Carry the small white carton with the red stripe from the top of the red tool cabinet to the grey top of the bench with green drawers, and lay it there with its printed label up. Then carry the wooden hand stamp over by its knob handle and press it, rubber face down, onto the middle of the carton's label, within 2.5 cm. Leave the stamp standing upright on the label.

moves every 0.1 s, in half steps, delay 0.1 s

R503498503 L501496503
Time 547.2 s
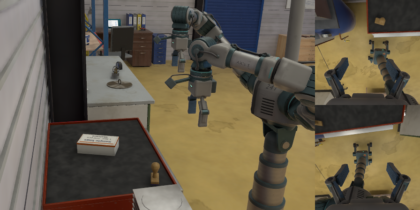C521 R526587585500600500480500598096e559546657 L536602486500600500479500598096e608561452

B505500502
B518501508
R497498501 B534502515
B544503520
B546503521
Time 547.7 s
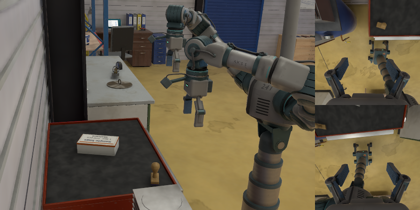C521 R517586579500600500477500597096e550546653 L530601481499600500476500597096e603561449

B540502518
B527501511
hold
L516490509
hold
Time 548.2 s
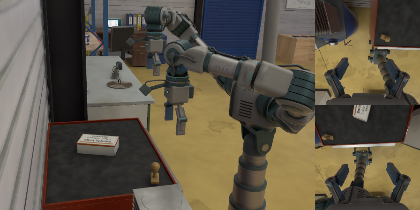C521 R502587569501600501473500596096e530546644 L520602471500600500472500596096e594561443

hold
hold
hold
hold
hold
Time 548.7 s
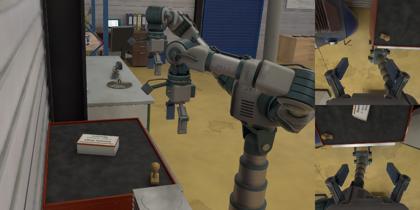C521 R501587569501600500473500596096e530546644 L519602472500600500472500596096e594561443

hold
hold
R483516495500504500500 L496508511499500504471
R466536488500508500500 L491518522498500506500
R450550484500510500500 L486526529497500507500
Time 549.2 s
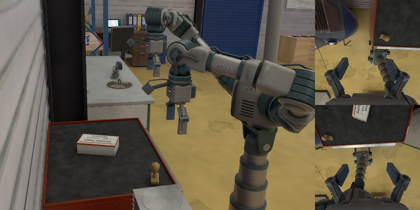C521 R498591568501600501476500597096e528548642 L519604474498600499472500596087e593561443

R441560481500510500500 L483532532499500508500
R437566479499510502500e469530464 L483536536499500508500
R436566477499510502500e471532460 L482538538497500507500
R436566477497510501500e468538457 L482540540497500507500
R434568478497510501500e468542455 L482542540498500510500
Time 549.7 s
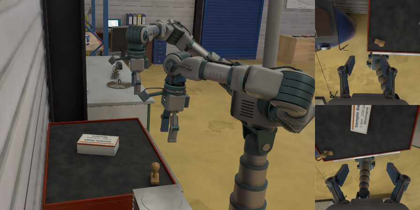C521 R483607562501600501484499599096e521554635 L514614482492600497472500596067e589563444

R433568479499510502500 L482544540498500510500
R435568478499512502500 L482544538499500508500
R436568477499510502500 L483544536499502508500e471506514
R438570477499510502500 L485542533499502508500
R441570481499510502500 L489538528499500508500
